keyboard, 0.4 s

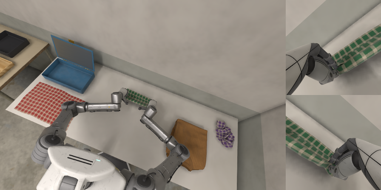R 214 1121 484, 2 100 7, 36 -8 93, 0, tips 18 47 132, 25 62 135, 7 63 135, -11 58 131. L -15 1122 573, 2 100 8, -36 8 -93, 0, tips 18 -47 132, 25 -61 135, 6 -63 135, -11 -58 132. Base. Camera 1982, 12 87 47, 99 -14 0

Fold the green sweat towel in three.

R> d5 r24 w11 k1 L> d4 r24 w11 k1 thumb 0 -2 1 middle 1 2 0 ring 0 2 0
